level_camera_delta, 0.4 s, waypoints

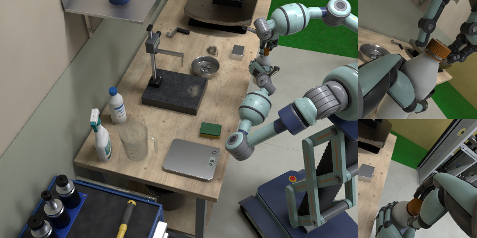R 373 1116 1342, 1 100 -1, 64 0 76, 46, tips 15 16 125, 24 77 126, 6 78 125, -10 40 66. L 385 1217 1365, 55 40 73, 78 6 -62, 45, tips 15 -13 123, 20 -71 124, 5 -74 124, -13 -79 121. Camera 1362, -2 76 64, 100 2 0

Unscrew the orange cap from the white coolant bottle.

R500498500500524500500t500499500i500500500m500500500r500500500 L500500499500500500485t503467494i500518496m500508498r501510499
